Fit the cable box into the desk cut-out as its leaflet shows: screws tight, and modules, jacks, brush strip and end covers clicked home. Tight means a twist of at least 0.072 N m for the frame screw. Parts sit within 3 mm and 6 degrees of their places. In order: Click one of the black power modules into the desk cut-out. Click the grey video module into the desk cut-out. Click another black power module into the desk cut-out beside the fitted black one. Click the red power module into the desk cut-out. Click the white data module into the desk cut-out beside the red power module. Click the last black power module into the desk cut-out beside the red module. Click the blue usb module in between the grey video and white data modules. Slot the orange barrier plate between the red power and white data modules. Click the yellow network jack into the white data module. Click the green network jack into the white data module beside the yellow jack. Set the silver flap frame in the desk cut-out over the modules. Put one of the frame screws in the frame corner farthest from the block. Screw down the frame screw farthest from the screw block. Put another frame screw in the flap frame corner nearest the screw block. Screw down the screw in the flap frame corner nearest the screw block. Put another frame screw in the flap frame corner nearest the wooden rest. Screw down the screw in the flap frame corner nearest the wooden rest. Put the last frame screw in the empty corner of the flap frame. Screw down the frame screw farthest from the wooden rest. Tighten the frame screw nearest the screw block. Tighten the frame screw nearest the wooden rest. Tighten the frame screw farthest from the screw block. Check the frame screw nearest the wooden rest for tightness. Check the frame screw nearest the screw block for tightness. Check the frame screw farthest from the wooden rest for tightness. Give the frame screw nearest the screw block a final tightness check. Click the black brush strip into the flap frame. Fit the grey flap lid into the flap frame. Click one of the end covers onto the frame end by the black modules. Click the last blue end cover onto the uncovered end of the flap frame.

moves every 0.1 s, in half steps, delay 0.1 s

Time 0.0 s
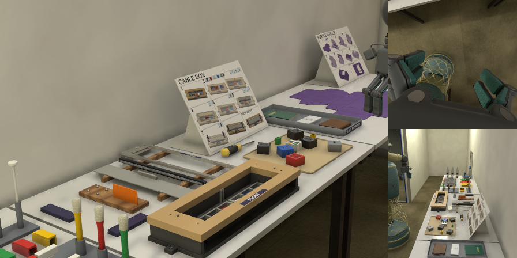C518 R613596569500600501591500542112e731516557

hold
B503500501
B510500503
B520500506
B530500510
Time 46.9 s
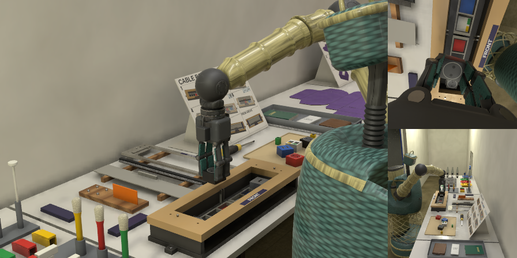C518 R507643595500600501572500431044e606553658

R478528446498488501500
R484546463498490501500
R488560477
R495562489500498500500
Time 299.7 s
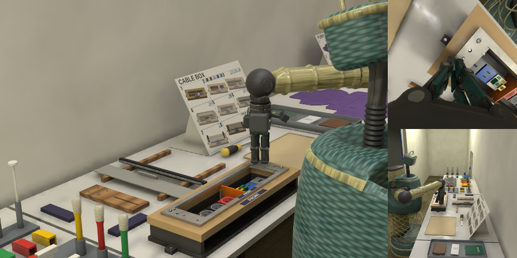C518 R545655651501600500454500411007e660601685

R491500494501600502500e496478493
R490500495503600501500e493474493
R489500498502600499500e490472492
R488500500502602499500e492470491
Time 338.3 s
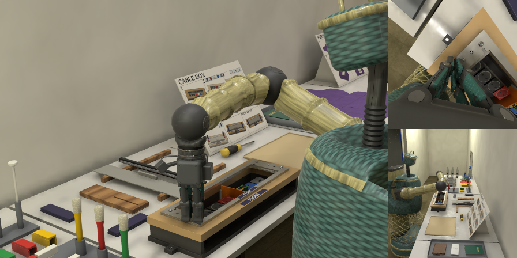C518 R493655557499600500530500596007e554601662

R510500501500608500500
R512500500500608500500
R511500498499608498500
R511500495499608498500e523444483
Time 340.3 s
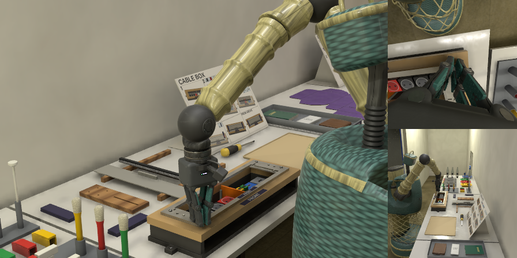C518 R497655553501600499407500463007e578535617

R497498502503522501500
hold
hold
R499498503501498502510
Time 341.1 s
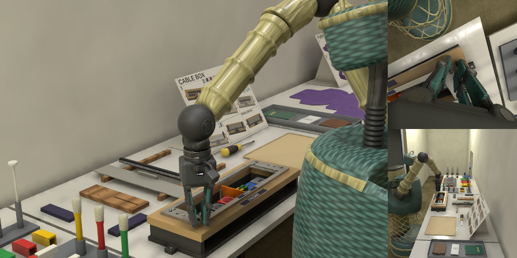C518 R497654553500600500407500464017e577537622

R509496506498386501500
R507498507499384498500
R504500510499386498500
R501502509500388500500
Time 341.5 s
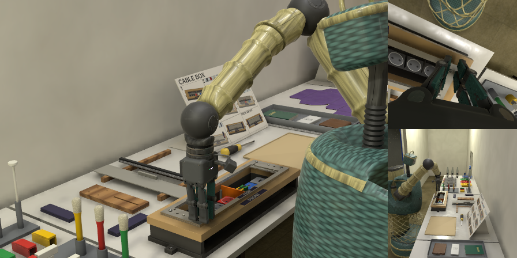C518 R499653555500600500468500405017e572553641

R501502509500390500500
R498502508499390498500
R495500508499390498500
R493500507498392501500
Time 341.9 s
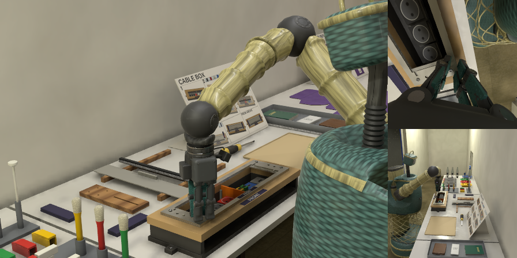C518 R499653557500600500541500409017e568566651

R493500504498394501500
R493502504500396500500
R489502502500396500500
R490500499500396500500
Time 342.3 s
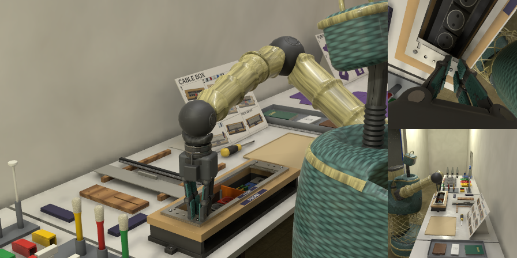C518 R497653559500600500597500477017e562584659

R492500498500394500500
R491500496500394500500
R491502494500396500500
R493504493500396500500e472558504
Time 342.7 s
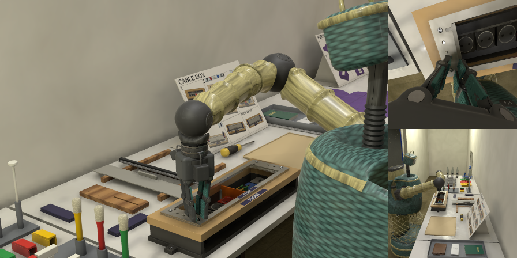C518 R495653558500600500589501546017e558594662

R495504492500396500500e472556501
R495504492500396500500e474552500
R498504489500396500500e475550497
R499504491500396500500e476550496
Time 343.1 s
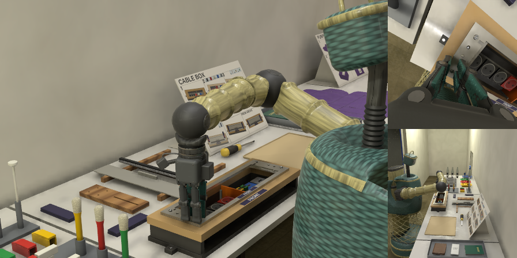C518 R494654556500600499519501598017e551609662

R502504492500394500500
R504502491500394500500
R504500491500416500483
R501500494500462500500
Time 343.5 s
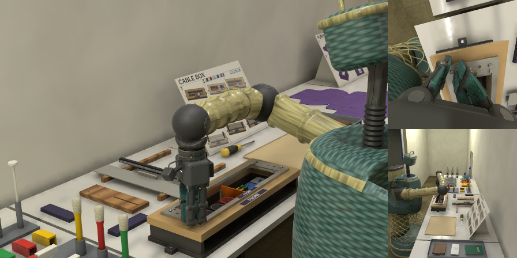C518 R494655554500600500444500583017e547618661

R498500501500514500500
R497500507502564499500e509478504
R498500508502596499500
R498500508500606500500
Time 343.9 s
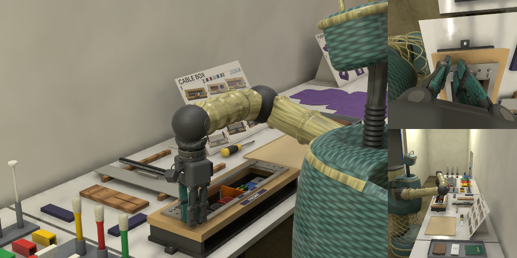C518 R494655555500600500456500590010e547616661

R502500506500608500500e522456505
R504500507500608500500
R506500506500608500500
R507500503502608499500e522450498
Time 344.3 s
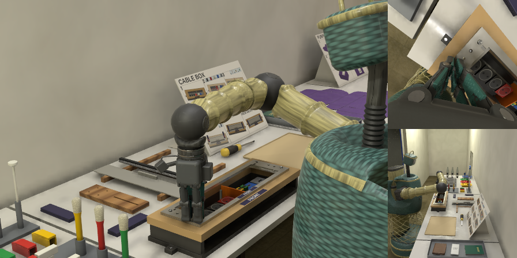C518 R494655557500600500535500594007e552606662

R508500502502608499500
R509500499500606500500
R510500496500604500500
R511500495500606500500e522444486
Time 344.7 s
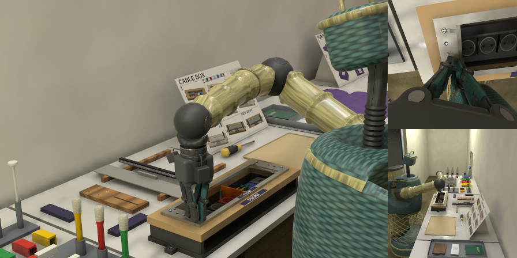C518 R496655559500600500596500529007e560591661

R510500494500606500500e520444483
R509500492500606500500e519440478
R508500490500608500500
R507500489500610500500
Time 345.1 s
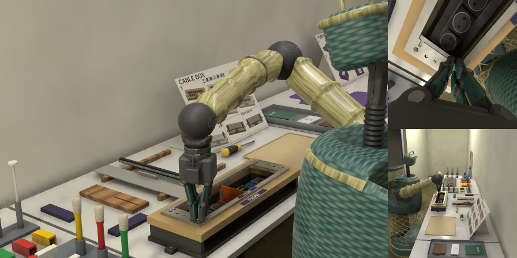C518 R498655559500600500587500451007e565577657

R506500487500608500500
R503500486500608500500
R500500486500608500500
R499500487501608502500
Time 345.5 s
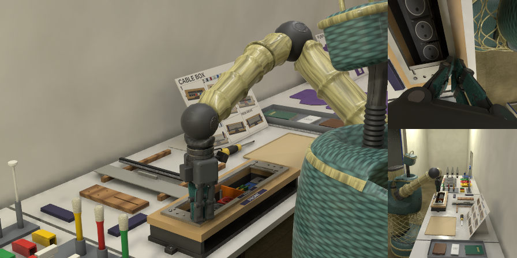C518 R499655557500600500523500403007e569562648

R496500486501608502500
R494500487503608501500
R493500488502608499500
R492500491501608502500
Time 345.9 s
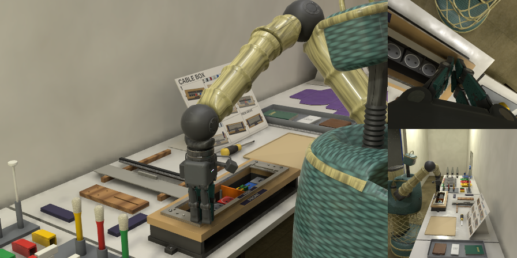C518 R499655555501600500444500417008e574546633

R491500494501600502500
R492500495502584499500
R492500498502564499500
R494500499501544502500
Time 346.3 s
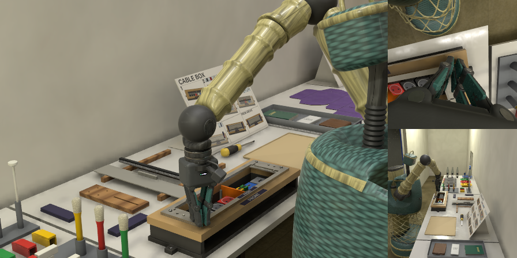C518 R497655553500600500406500467007e576537621

R496500500501528502500
R498500501500514500500
hold
hold
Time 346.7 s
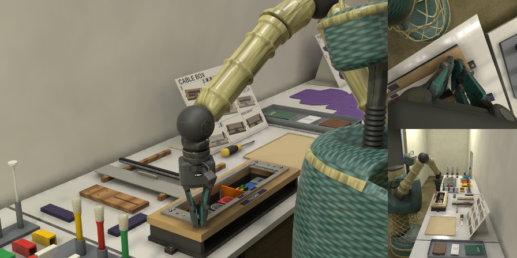C518 R497655553500600500401500490007e578533615

R500498500501500502511
hold
R500498500
hold
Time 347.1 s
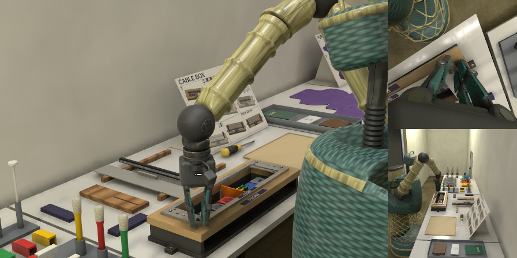C518 R497655553500600500401500490018e578533615

hold
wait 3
R500478500499496498500
R498458501499488498500
R495456503500468500500
